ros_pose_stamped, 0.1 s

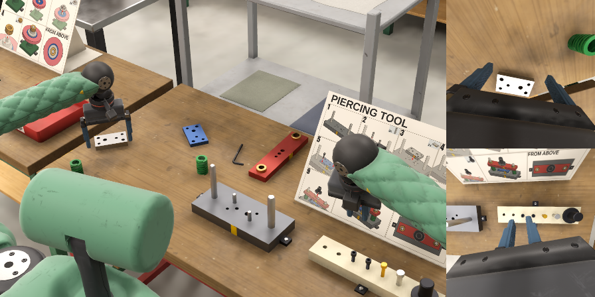R 639 -201 181, 31 3 -95, 8 -100 0, 23. L 727 595 52, 0 -1 -100, -70 71 0, 110. Camera -406 -551 1149, 67 45 -59, 52 -85 -4
right_pose: {position: {x: 0.6388, y: -0.2005, z: 0.1809}, orientation: {x: -0.987, y: -0.041, z: -0.158, w: 0.006}}
right_gripper: {position: 0.0226}
left_pose: {position: {x: 0.7270, y: 0.5949, z: 0.0521}, orientation: {x: 0.381, y: -0.925, z: 0.003, w: 0.003}}
left_gripper: {position: 0.1100}

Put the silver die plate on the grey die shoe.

right_pose: {position: {x: 0.6391, y: -0.2004, z: 0.1810}, orientation: {x: -0.987, y: -0.040, z: -0.159, w: 0.006}}
left_pose: {position: {x: 0.7534, y: 0.6171, z: 0.0516}, orientation: {x: 0.382, y: -0.924, z: -0.002, w: 0.000}}
